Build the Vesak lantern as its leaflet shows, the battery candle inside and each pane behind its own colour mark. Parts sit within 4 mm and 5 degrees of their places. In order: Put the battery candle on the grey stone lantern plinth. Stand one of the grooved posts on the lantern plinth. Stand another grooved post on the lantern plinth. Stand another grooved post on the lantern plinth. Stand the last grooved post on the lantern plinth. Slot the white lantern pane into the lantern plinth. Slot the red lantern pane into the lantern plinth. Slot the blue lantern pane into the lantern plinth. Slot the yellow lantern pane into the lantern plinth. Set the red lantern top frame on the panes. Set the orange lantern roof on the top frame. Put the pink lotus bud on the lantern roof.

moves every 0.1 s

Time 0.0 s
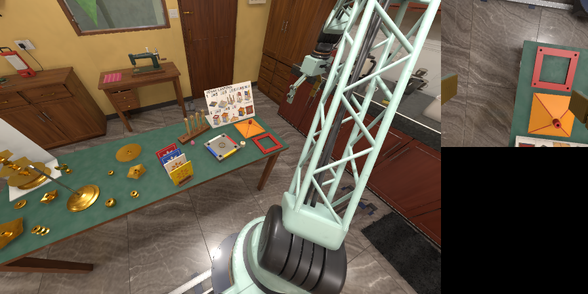C549 R621625462500600500410500457176e582482367

R500500500500500500460
R496503499500498500460
R490507497500494500460
R480514495500488500460
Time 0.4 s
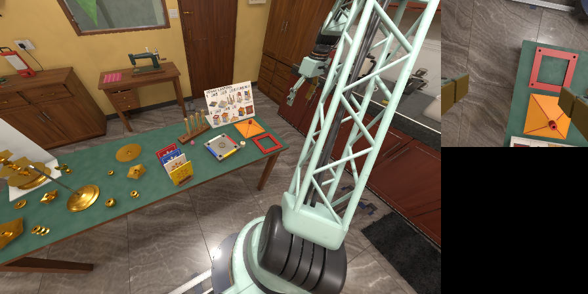C549 R618627461500600500413500451142e581482367

R469520492500481500460
R461525490500477500460
R459527488500475500460
R459528488500475500460
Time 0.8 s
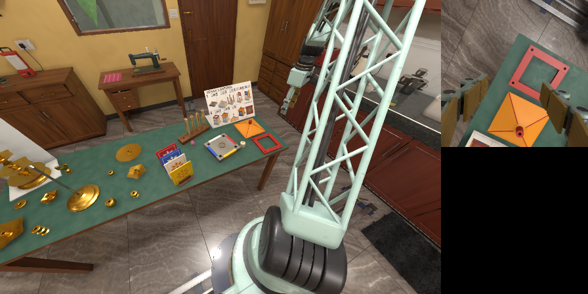C549 R602639456501600500435501424084e574481368

R458528488500475501500
R458527488500475501500
R458527488500475501500
R458527488500475501500
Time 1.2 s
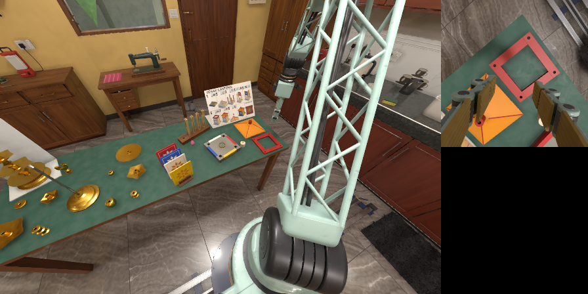C549 R583651451501600500469501405066e566481370

R458528488499475501500
R459528489499475501500
R459528489500475501500
R458528488500475501500
